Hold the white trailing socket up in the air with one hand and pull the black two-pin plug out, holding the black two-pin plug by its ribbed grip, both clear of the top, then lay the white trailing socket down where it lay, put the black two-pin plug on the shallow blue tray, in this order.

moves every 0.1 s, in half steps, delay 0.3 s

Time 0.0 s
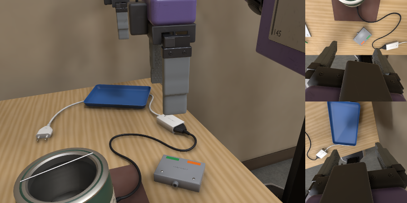C528 R479542440500600500486500599094e542479495 L505541329500600500486500599094e585470310

hold
Le499512486
Le497534466
Le492554449
L500500500e491566443
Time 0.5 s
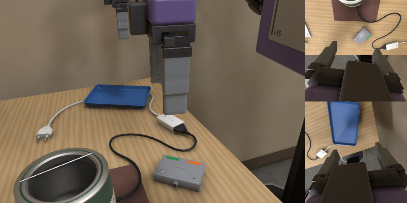C528 R479542440500600500486500599094e542479495 L505541329500600500486500599094e585470310

Le488572445
Le488572451
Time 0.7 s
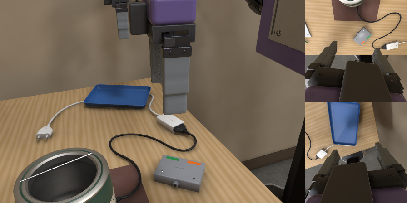C528 R479542440500600500486500599094e542479495 L505541330500600500487500599094e585471308

Le487572457
Le485574463
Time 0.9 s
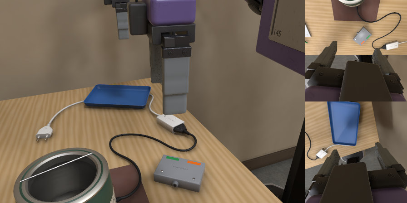C528 R479542440500600500486500599094e542479495 L505541330500600500487500599094e584476304

Le484572469
Le484570475
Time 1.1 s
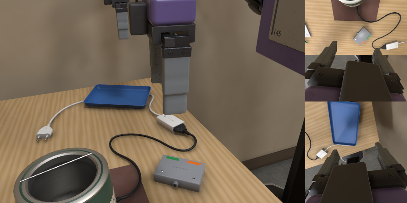C528 R479542440500600500486500599094e542479495 L505541330500600500487500599094e584481300

R504502496500502500472 L504502502498500500460e487554483
R509506487500508500500 L511504511492504501460e493532489
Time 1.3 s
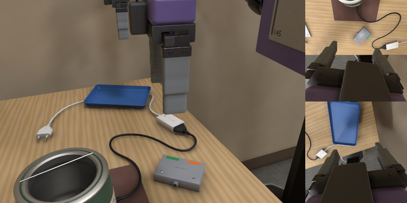C528 R479542440500600500486500599094e542479495 L505541330500600500487500599094e583487296

R519516469500516500500 L522510528484508505467e496510498
R530526448500528500500 L537516545471514506500e496492506
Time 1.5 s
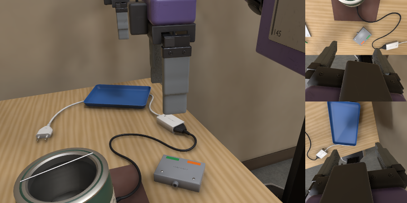C528 R479542440500600500486500599091e542479495 L505541330500600500487500599093e581493294

R540536431500538500500 L549522562463516507500
R547542417500544500500 L559524571457520509500
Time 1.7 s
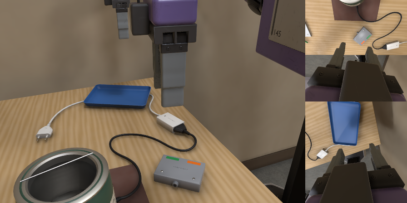C528 R480543439500600500488500599066e542479495 L506542330500600498487502599054e580496293

R549544412500548500500 L560526577455522510500
R551546410498548500500 L562526579453522510500
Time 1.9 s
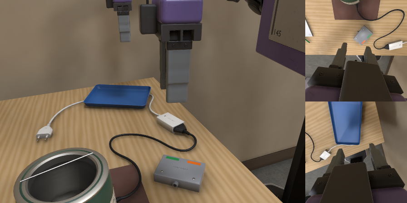C528 R482545435500600500496500600066e542479494 L509543334498600491491509599046e580496293

R554546408498548500500 L562524579453522510500e459450563
R554546408498548500500 L562524579453522508500e452446578
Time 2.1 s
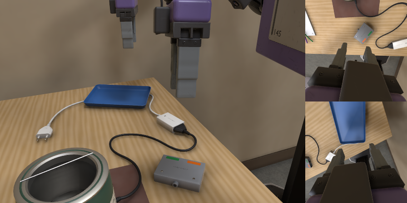C528 R486548429500600500508500600066e541479492 L513545340495598479496521598046e579494295

R553546410500550500500 L562524579455522508500e448442594
R554546408500550500500 L562522579455522508500e449438614
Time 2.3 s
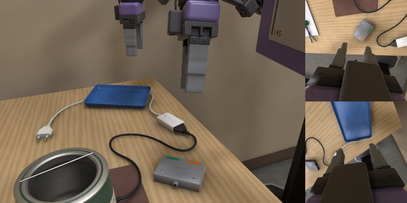C528 R489551423500600501518499598066e540480488 L517547344491595470500530595046e577490298

R554546408498550500500 L562522579455522510500e451438633
R554546408498548500500 L562522581453522510500e456442653
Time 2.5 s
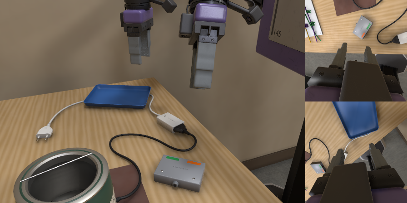C528 R494555415500600500533500594066e538481484 L522549352486589456505545589046e573486303

R551548412498548500500 L562520581453522510500e464448670
R547550415498548502500 L560520581453520510500e475458685
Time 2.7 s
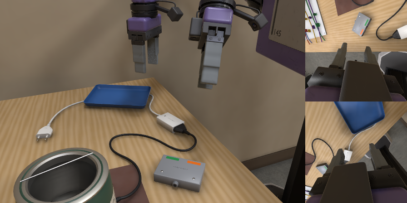C528 R498559407500600501546499589066e537481479 L527551359481582447509556583046e569481311

R540556429500544502500 L560520581455520510500
R530562448500538502500 L558520581455520508500
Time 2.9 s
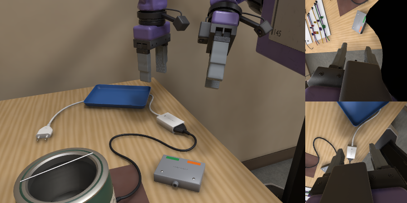C528 R503563400500600500557499582066e536482474 L532552365475574438512566574046e565476323

R519562467498530500500 L552518572461518507500
R509552485498522500500 L542514557469516506500
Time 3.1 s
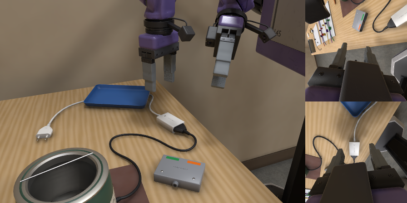C528 R506567394500600500567500574066e536484469 L536554371470565430514575564046e563472337

R502538494 L529510538480510504500
hold
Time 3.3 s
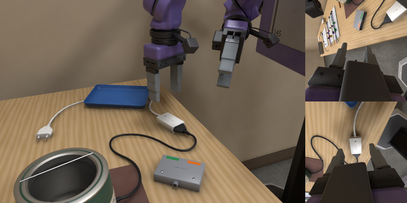C528 R508570390500600501573500568066e535486464 L540555376466558426515581556046e562470352

hold
hold
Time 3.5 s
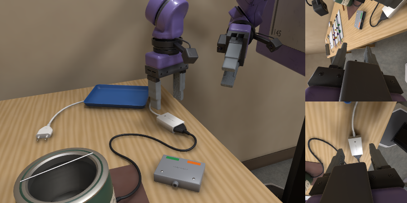C528 R509575389500600500578500563066e534488462 L543556381461549422516587547046e564470365

L502500502
hold
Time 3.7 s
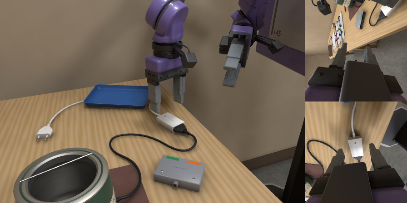C528 R509577389500600500579500561066e534489462 L545557384459545421516589543046e565470370

hold
R498508502500502500500 L500500500
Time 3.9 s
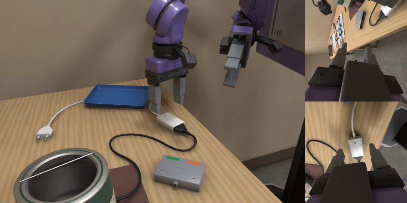C528 R510577388500600500579500561066e534489462 L545557384459545421516589543046e565470371

R496520504
R494534506
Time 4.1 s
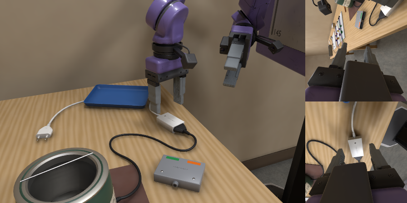C528 R509577389500600500579500561066e534489462 L545557384459545421516589543046e566470371

R493544507500502500500
R496548506e493520491
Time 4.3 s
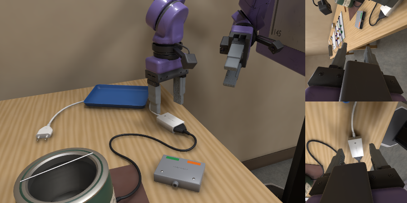C528 R509578389500600500579500561066e534489462 L546557384459545421516589543046e566470371

R498546504
R498538500
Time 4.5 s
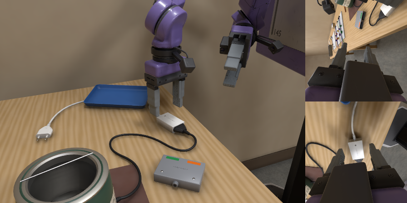C528 R509581389500600500580500560066e533491462 L545557384459545421516589543046e566470371

R500528500
hold
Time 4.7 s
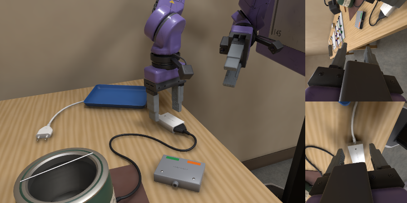C528 R508584390500600500580500560066e532492461 L545557384459545421516589543046e565470371

R500508500
hold
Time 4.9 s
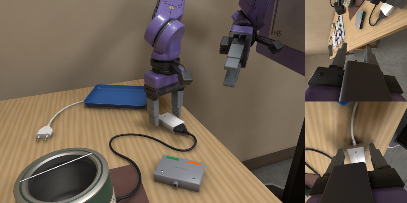C528 R508588390500600500580500560066e532494460 L545557384459545421516589543046e565470371

hold
hold
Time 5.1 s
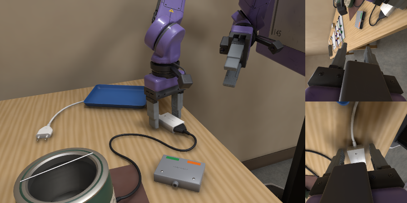C528 R508589390500600500580500560066e532495460 L545557384459545421516589543046e565470371

R500500500500500500460
R500500500500500500460
R500500500500500500460
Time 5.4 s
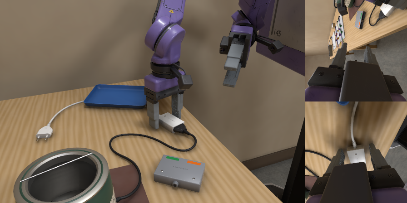C528 R508589390500600500580500560066e532495460 L545557384459545421516589543046e565470371

R500500500500500500490
R500500500500500500490
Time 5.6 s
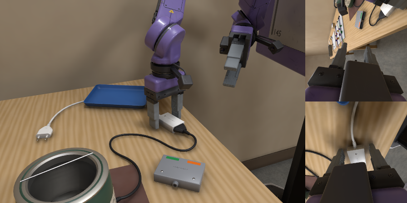C528 R508589389500600500580500560051e532495460 L545557384459545421516589543046e565470371

R500500500500500500490
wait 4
Le487510491
Le472522480
Le458534471
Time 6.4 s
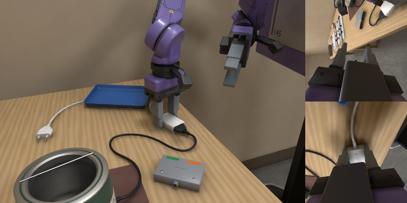C528 R508589389500600500580500560039e532495460 L545557384459545421516589543046e565470371

Le456540468
R500496500 Le466534475
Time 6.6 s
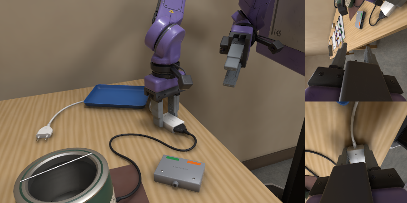C528 R508589390500600500580500560039e532495460 L545557384459545421516589543046e565470371

R502490502500498500500 L498500500498502500500
R504482504502496498500 L496502502496502502500
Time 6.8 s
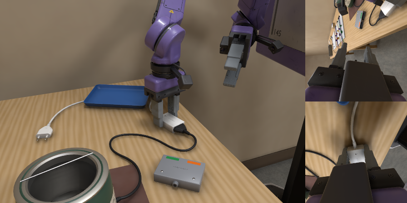C528 R508589390500600500580500560039e532495460 L545557384459545421516589543046e562473368

R506472504506490494500 L492504503494504502500
R511464507511484491500 L488504505492504501500
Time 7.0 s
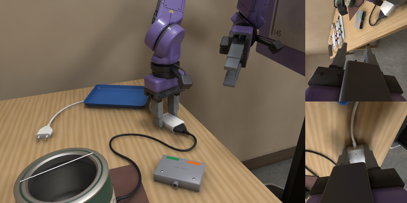C528 R508589389500600500580500560039e532495460 L545557384459545421516589543046e559476366

R513460509513478487500 L483506507490506503500
R517458511515474485500 L477508508488506503500
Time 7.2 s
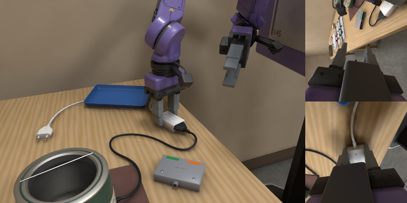C528 R509588390500600500579499561039e532494460 L545557384458545421516589542046e558477365

R519456514517472483500 L475512512488508503500
R517450511519470483500 L467514515488506503500e490526525
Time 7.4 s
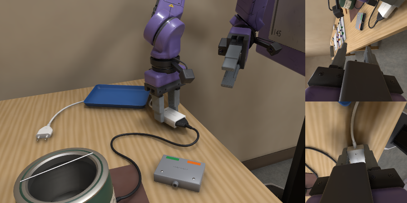C528 R509585390503600503577496564039e532493460 L544557385457543420516590539046e558477367

R515446511520470482500 L460520519488506503500
R511444509517472483500 L454522518490506501500e480540518
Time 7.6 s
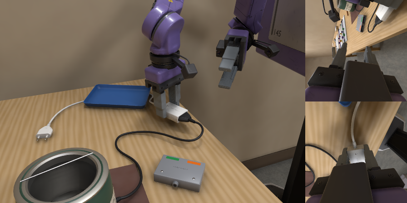C528 R510583391505600507573492568039e533492459 L543558385456540420516591537046e558478369

R509446509517474483500 L452524520492506501500e477546512
R507454507513478487500 L460520519494506502500e477542506
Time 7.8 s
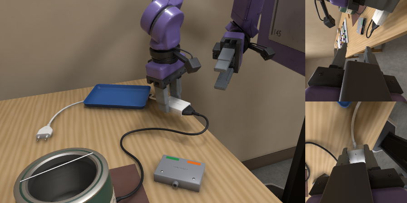C528 R512579392509599512567485573039e534491458 L541559386454537419516593534046e558480371

R506464504511482491500 L469516516494504502500e483534507
R502476502 L481510509
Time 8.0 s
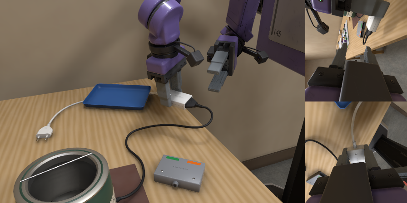C528 R512575393512598518560478577039e535490455 L537561387453534419516594530046e556483373

R502488502504494496500 L490506505
hold
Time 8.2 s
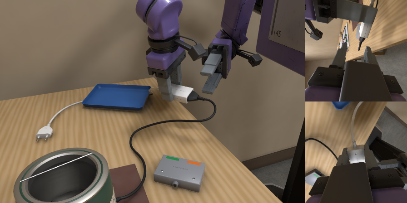C528 R513570394515596523553472580039e537488453 L533563389452532419516595528046e554486374

R500498500
hold
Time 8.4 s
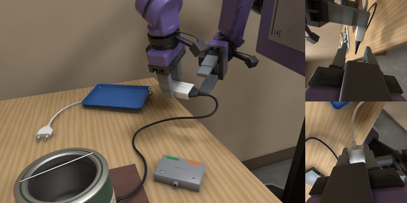C528 R513568394515596525550470581039e537488452 L531563390451531418516595527046e553488374

hold
L496502494502500502500
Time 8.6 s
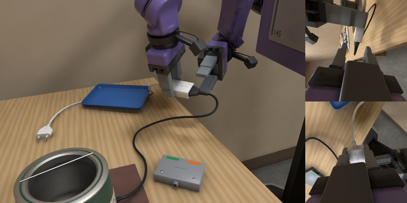C528 R513568394516595526549469581039e538488452 L531564390451531418516595526046e553489374

L491506485
L484510475
L479514466
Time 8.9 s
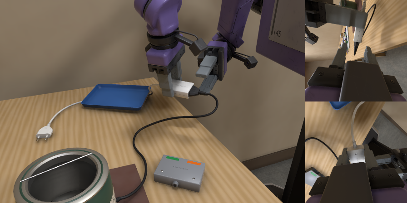C528 R513568394516595526549469581039e538488451 L531564390451531418516595526046e553489374

L479514466e488506473
L482512472e493502481
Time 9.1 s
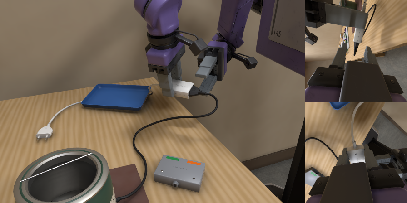C528 R513568394516595526549469581039e538488451 L530564390451531419516595527046e553489374

L489506483
L495502492
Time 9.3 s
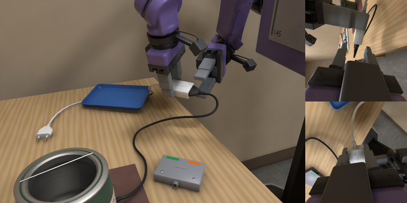C528 R513568394516595526549469581039e538488451 L529565387451531419515595527046e552490371

hold
hold
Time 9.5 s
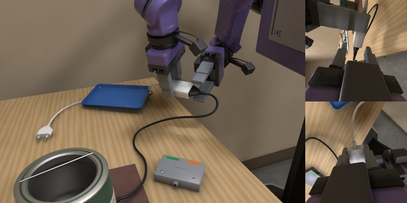C528 R513568394516595526549469581039e538488451 L528566385451531419515595527046e551490370

hold
L500500500500500502460
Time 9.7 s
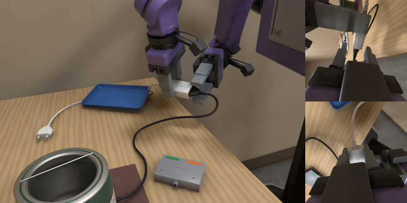C528 R513568394516595526549469581039e538488451 L527567384451531419515595527046e551490369

L500500500500500502460
L500500500500500500463
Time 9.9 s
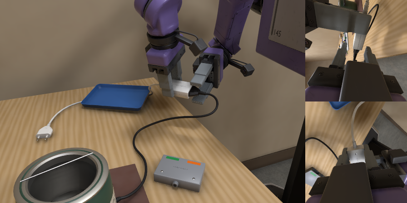C528 R513568394516595526549469581039e538488451 L527566384451531419515595527046e551490369

hold
hold
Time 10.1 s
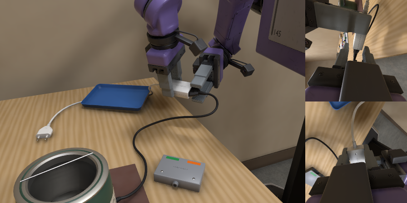C528 R513568394516595526549469581039e538488451 L527567383451531419515595527022e551490369

hold
L504500498
L508500495
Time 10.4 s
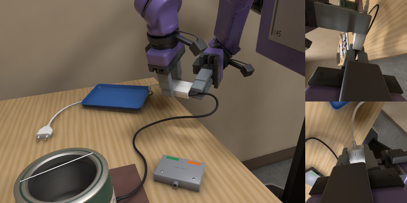C528 R513568394516595526549469581039e538488451 L526567384451531419515595527013e551490369

L515500491
L521500488
L530500482
